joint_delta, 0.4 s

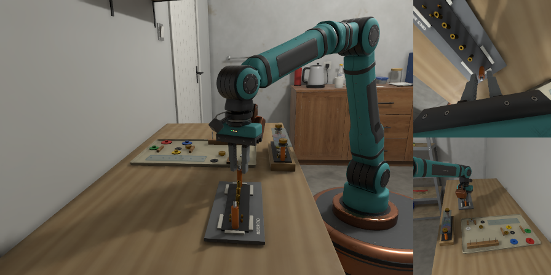R joints -29 15 91 0 74 158, 711 359 869, 0 0 -100, 78 -63 0, 22. Camera 871 1058 1160, -10 -96 -27, -99 12 -5

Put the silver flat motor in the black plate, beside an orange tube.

R555451538500512425500
